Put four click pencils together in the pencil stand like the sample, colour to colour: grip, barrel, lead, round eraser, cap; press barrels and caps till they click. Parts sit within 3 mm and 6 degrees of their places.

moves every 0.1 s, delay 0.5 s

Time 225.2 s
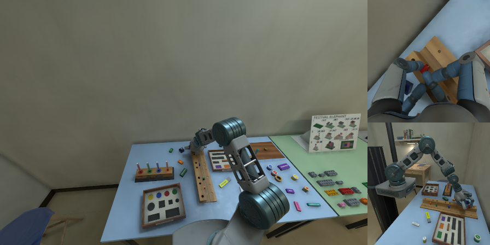C537 R525692418495587549509549414003t500471658i521500624m500493643r479500625e546579344

R501501498
R501500499t500519491m500491492
R500499499
R500498500
R500497500
R500498500500501500500
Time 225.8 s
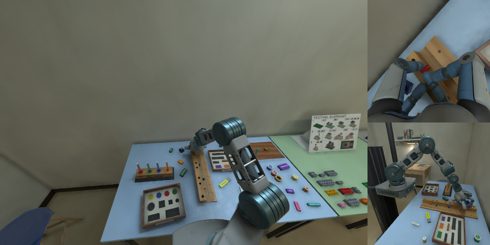C537 R525692418495587549509549413003t500472658i521500624m500494644r479500625e546579344

R500499500
hold
hold
R500489500
R500477500
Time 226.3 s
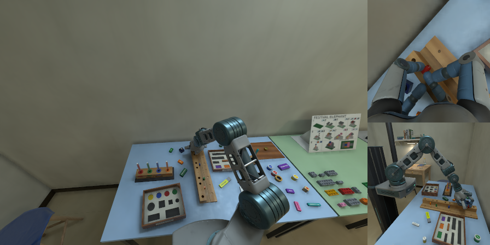C537 R526691418495588548509548413003t500474657i521500624m500496644r479500625e547578344

R500468500
R500466500
R500465500
R500464500
R501464500
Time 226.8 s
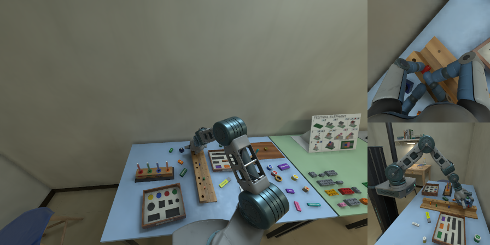C537 R526687418495587548508549413003t500474657i521500624m500496644r479500625e548576342

R500464501
R500464501499501502500
R500464500498503505500
R501464500496505509500
R499466499495507511500
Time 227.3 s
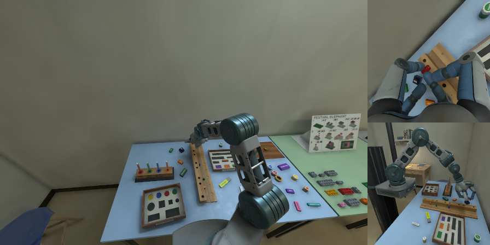C537 R526669418495587548508549413003t500474657i521500624m500496644r479500625e551567334

R489473494496507513500
R478482488497507513500e507498489
R472492484497507513500
R470498483497507514500
R469500483498507514500
